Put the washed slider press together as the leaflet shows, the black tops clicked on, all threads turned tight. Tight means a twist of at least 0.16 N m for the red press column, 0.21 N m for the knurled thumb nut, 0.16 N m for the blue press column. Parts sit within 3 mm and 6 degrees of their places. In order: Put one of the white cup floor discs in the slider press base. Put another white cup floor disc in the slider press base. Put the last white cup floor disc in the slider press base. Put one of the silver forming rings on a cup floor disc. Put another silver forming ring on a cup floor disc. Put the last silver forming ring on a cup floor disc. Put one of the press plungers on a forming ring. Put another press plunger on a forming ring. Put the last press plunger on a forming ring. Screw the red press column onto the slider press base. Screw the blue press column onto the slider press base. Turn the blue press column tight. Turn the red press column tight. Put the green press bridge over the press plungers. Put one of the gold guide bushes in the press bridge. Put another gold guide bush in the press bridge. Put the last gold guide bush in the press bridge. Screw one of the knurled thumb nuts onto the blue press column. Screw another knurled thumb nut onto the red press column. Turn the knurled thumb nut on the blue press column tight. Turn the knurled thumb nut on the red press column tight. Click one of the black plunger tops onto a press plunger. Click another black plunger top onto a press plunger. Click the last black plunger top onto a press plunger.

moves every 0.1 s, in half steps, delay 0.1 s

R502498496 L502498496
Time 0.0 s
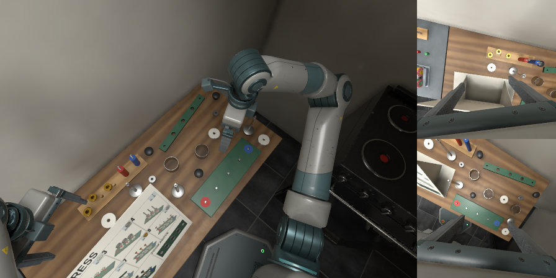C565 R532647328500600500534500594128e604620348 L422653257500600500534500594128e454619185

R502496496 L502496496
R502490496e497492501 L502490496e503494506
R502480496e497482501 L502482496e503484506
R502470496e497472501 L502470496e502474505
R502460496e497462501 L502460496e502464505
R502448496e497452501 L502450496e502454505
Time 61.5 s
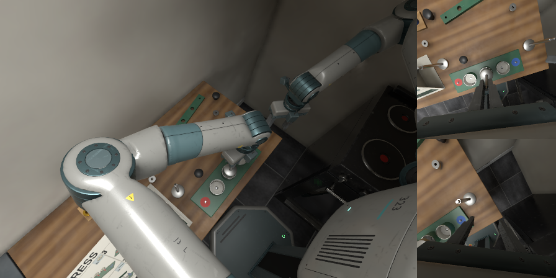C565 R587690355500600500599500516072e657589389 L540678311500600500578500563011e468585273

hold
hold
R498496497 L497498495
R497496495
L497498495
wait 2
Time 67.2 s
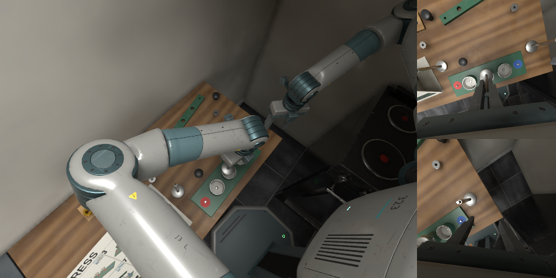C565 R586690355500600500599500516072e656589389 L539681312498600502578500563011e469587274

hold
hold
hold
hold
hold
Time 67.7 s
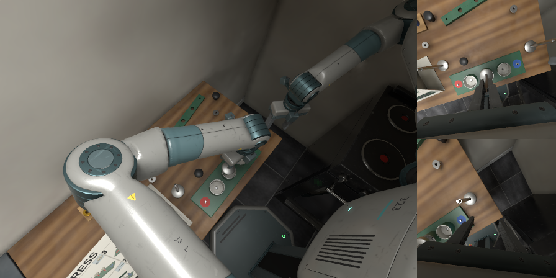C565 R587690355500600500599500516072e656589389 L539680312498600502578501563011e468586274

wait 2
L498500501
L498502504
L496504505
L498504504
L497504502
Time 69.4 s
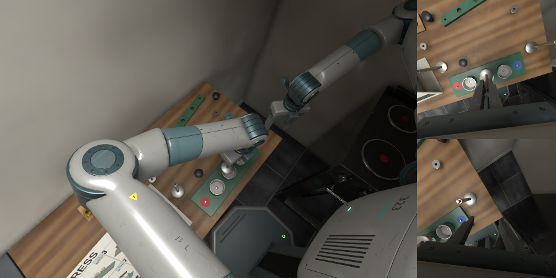C565 R587690355500600500599500516072e656589389 L538682313498600502578501563011e469588274

L501502497
L501502497
L501502497
L501502497
L501502497
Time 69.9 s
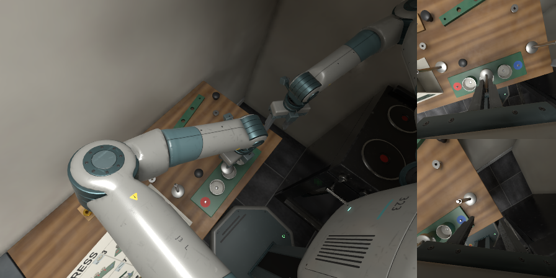C565 R587690355500600500599500516072e656589389 L538683313498600502578501563011e469588274

L500502496
L500502496
hold
L499502494
L501502495500500500500
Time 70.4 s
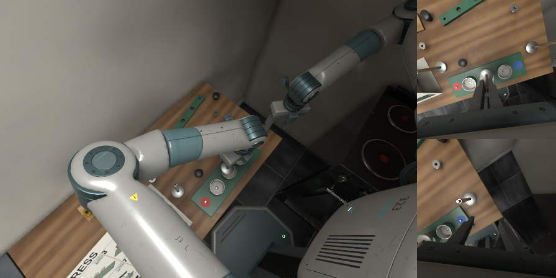C565 R587690355500600500599500516072e656589389 L538683313498600502578500563011e469589274

hold
hold
L502502496
L503502498
L502502499
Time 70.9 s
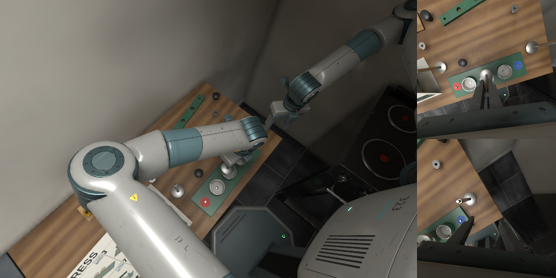C565 R587690355500600500599500516072e656589389 L538683313498600503577500563011e469589274

L500502500
hold
L497502499
hold
L496502498
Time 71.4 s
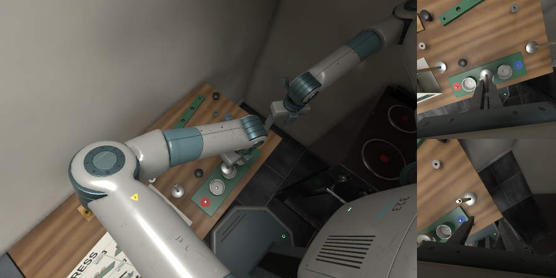C565 R587690355500600500599500516072e656589389 L538683313498600502578500563011e469589274

hold
L497502495
hold
L499502494
L501502495
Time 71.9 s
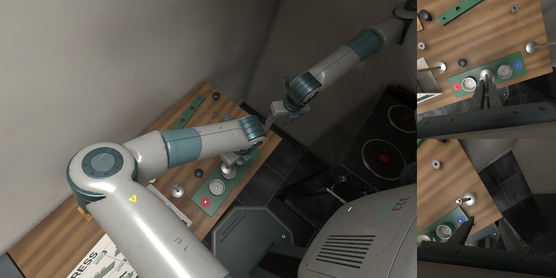C565 R587690355500600500599500516072e656589389 L538683313499600502578500563011e468589273

L501510495e506502506
L501518497e506508506
L501526497e505516504
L499532498e504522502
L499534498e504522502
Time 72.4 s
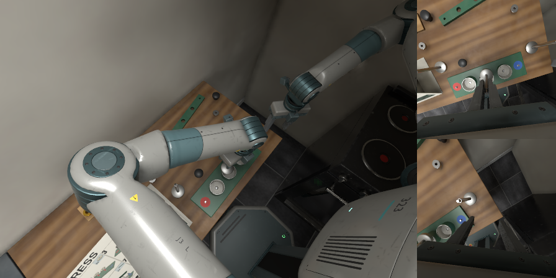C565 R587690354500600500599500516072e656589389 L538683313498600503578500563011e469588274

L499534498
hold
hold
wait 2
L499524498
L499514498
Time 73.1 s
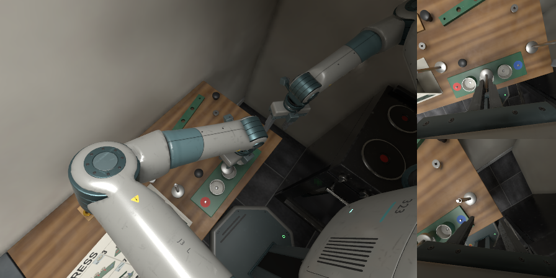C565 R587690354500600500599500516072e656589389 L538683313498600503578500563011e469588274

L499500498
L499488498
L501478497
L501470497
L501472495
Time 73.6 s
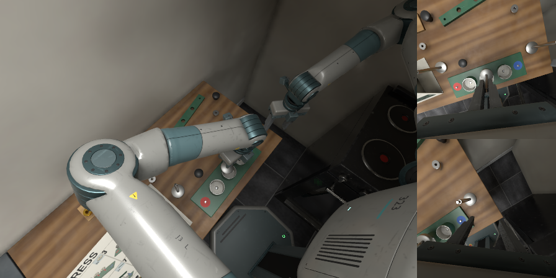C565 R587690355500600500599500516072e656589389 L538682313498600502578500563011e469587274

hold
L500492496
hold
hold
hold
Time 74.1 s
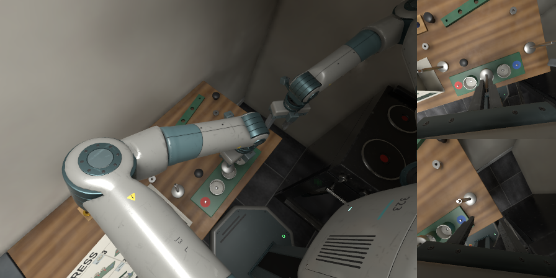C565 R587690355500600500599500516072e656589389 L538679313498600502578500563011e468585274

hold
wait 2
L497502499
L495506503
L495506503
L497506502
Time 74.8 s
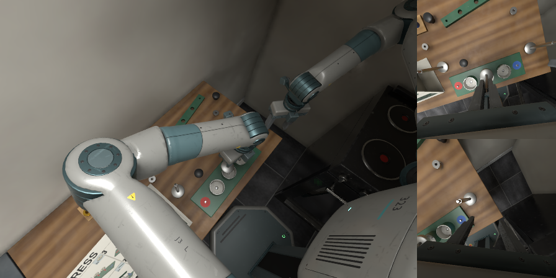C565 R587690355500600500599500516072e656589389 L538680313498600502578500563011e468585274

hold
L501502497
L501502497
L501502497
L501502497
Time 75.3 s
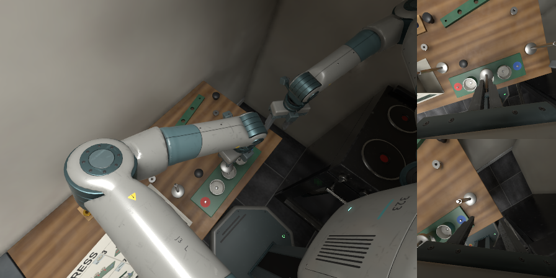C565 R587690355500600500599500516072e656589389 L537681314498600502578500563011e469586274

L500502496
L500502496
L500502496
L501502497
L501502497
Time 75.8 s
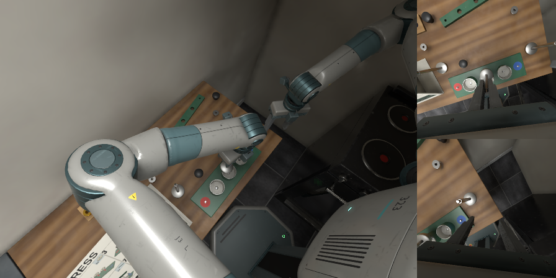C565 R587690355500600500599500516072e656589389 L537682314498600502578500563011e469587274

L501502497
L501502497
L501502497
L501502497
L498502497
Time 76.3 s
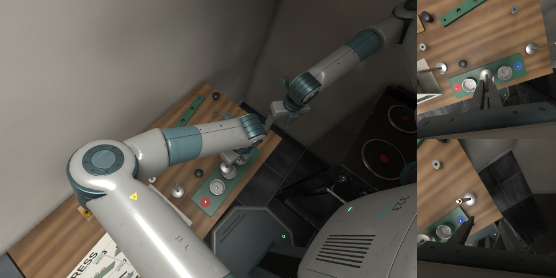C565 R587690355500600500599500516072e656589389 L537683314498600502578500563011e469588274

hold
hold
L499500494
L501500495
hold
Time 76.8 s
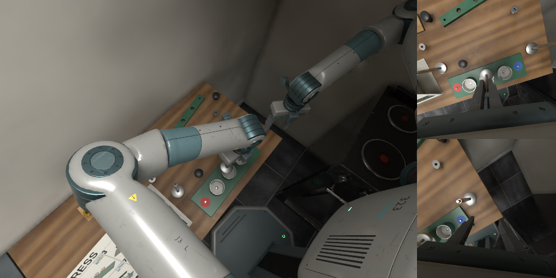C565 R587690355500600500599500516072e656589389 L537683314498600502578500563011e468588273

L502500496
L503500498
hold
L503500501
L500500500
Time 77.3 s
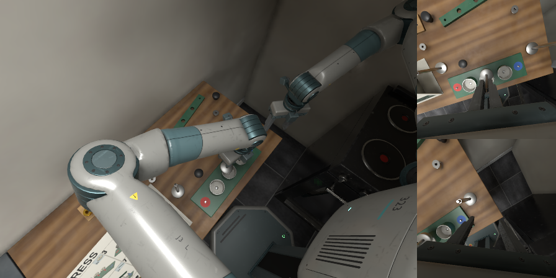C565 R587690355500600500599500516072e656589389 L538683314498600502578500563011e469588274

hold
L497500499
hold
L496500498
hold
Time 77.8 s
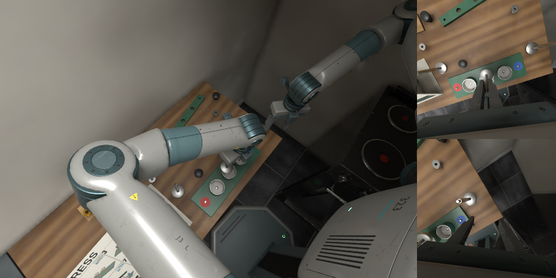C565 R587690355500600500599500516072e656589389 L537683314498600502578500563011e469588274

L497500495
hold
L499500494
L501502495
L502510496
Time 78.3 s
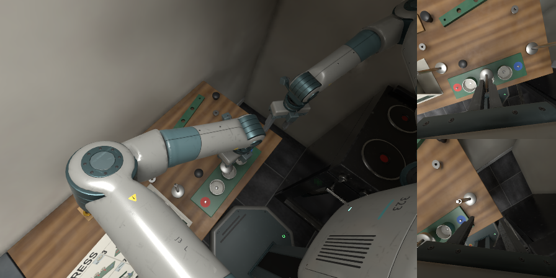C565 R587690355500600500599500516072e656589389 L537683314498600502578500563011e468588273

L501520497
L501526497
L501534497
hold
hold
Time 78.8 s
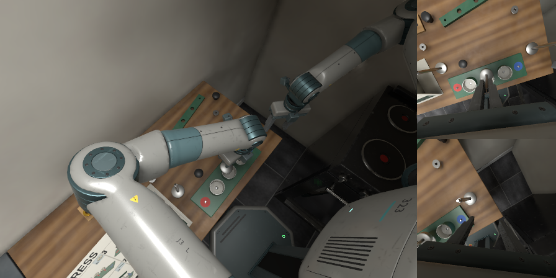C565 R587690354500600500599500516072e656589389 L537683314497600503578500563011e469588274

L499534498
hold
hold
hold
L501508497
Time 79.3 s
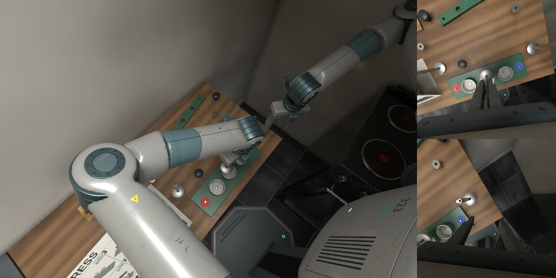C565 R587690354500600500599500516072e656589389 L537685314498600502577500563011e469590273

L500496496
L503486493496500498500
L506476490494500494500
L510476482490500492500
L513480478489500490500
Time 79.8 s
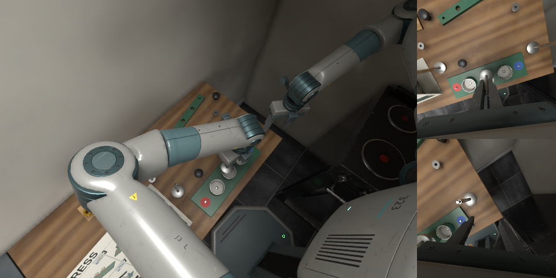C565 R587690355500600500599500516072e656589389 L538684314500600500577500563011e468589273

L512492481490500492500
hold
hold
L501498497
hold
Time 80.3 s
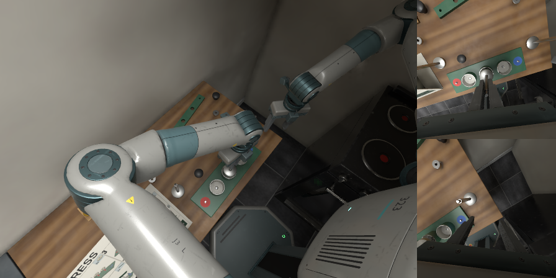C565 R587690355500600500599500516072e656589389 L539682311504600495577500563011e468589272

hold
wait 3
L498506497
L498514497
L500520496
L500522496
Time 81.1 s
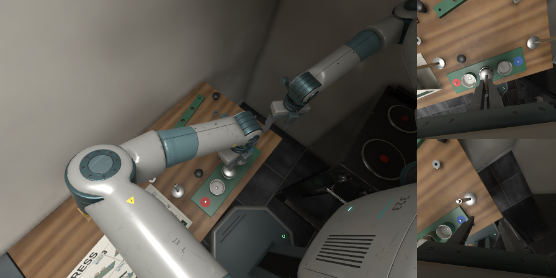C565 R587690355500600500599500516072e656589389 L539684311504600495577500563011e467590272

L501528497
L501534497
L501534497
L500526496
hold
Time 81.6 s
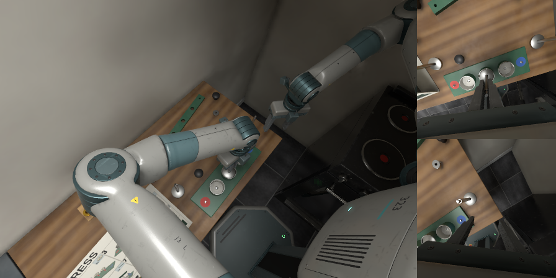C565 R587690355500600500599500516072e656589389 L539690311504600495577500563011e468594272

L500506496
hold
hold
hold
L501500497500500500521
hold
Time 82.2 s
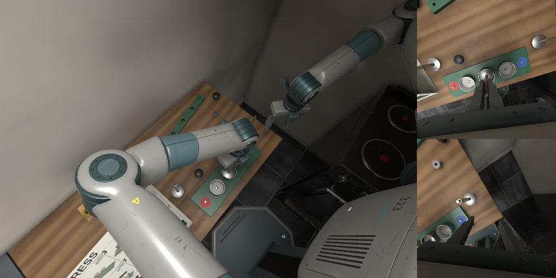C565 R587690355500600500599500516072e656589389 L539691311504600496578500563017e468595272

L501500497
hold
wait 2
L501480497e498484501
L501460497e500468504
L501436497
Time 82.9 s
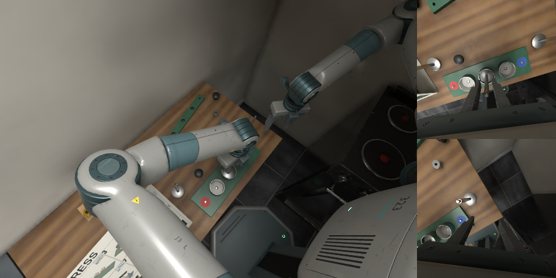C565 R587690355500600500599500516072e656589389 L539690311504600495577500563032e468595272

R499496498500500500497 L501420497
R495482499 L498408497
R484464505500500500490e488478503 L491404493500496500500
R458444516e470462508 L469412486500484500500
R432428526500500500488 L439424476499470503503
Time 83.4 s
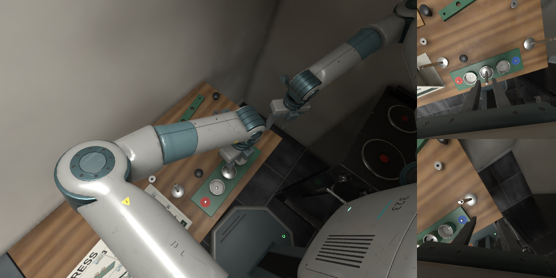C565 R585687355500600500599500516059e656588389 L539675311504600496577500564032e467584272

R409424538 L415448467499460503500
R398430540500500500497 L400472461501452502505
R411458534 L397492459501450502500e438486407
R434486525 L395502460502448503500
R464502514 L397506459500448504500
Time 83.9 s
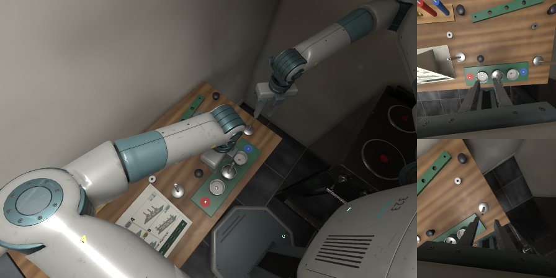C565 R569675362500600500599500516044e645580391 L522667305504600497556500583037e457577258

L397508459500448504504
L394510458500448504500
L394512458503448505500
R498498497 L393520457503448505500
L397528459502450503500
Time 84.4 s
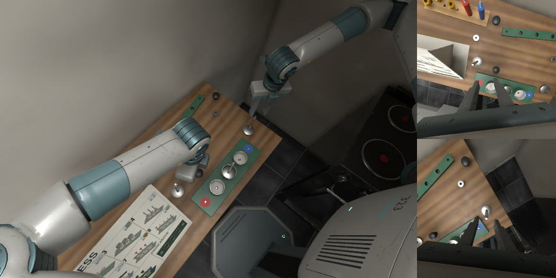C565 R566676364500600500599500516044e641580391 L502669298502600499524500597041e447577239

L415538467502460503500e481520432
Re493502500 L439542476501472502503
L467532487501484502500
hold
hold
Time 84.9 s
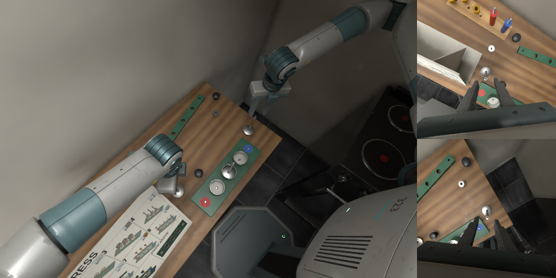C565 R565676364500600500599500516044e641580391 L488676293501600500502500600044e443580226

hold
L501500497
hold
hold
L501498497
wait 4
L502498499
hold
hold
L505518497
L506540494
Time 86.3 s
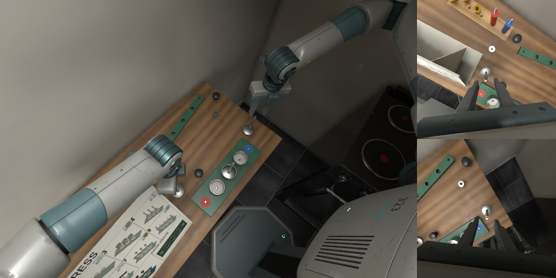C565 R565676364500600500599500516044e641580391 L487676293500600500501500600044e443581226

L505572492
L503590493
L502586496
L501568497
L501540497
